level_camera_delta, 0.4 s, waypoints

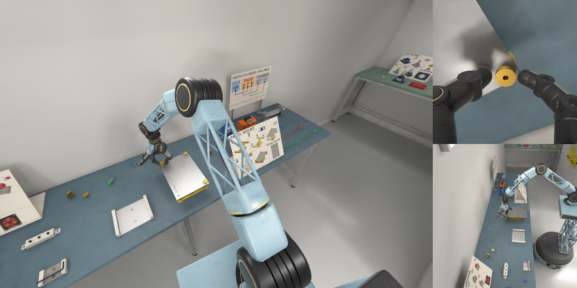R -344 807 713, 0 100 0, -100 0 3, 32, tips 0 -29 176, 30 123 159, 0 27 178, -30 125 157. Base. Camera 928, 0 68 74, 100 0 0

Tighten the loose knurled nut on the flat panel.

R500500499500411500500t500500499i500502499m500500500r500500500
